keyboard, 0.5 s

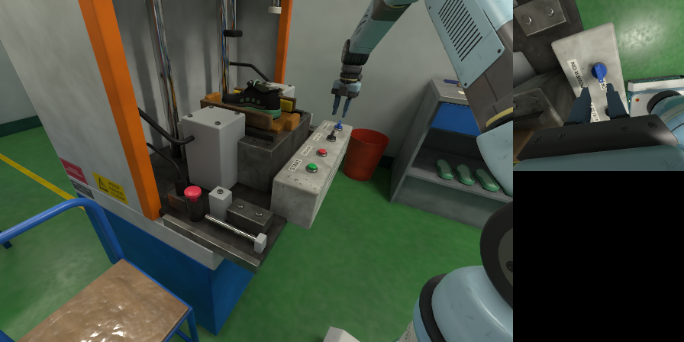R 358 311 924, -1 100 -1, 83 0 -56, 30. Camera 1173, 3 55 83, 100 -5 0

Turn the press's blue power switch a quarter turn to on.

> d14 f39 w12 i1 q5 l1 x3
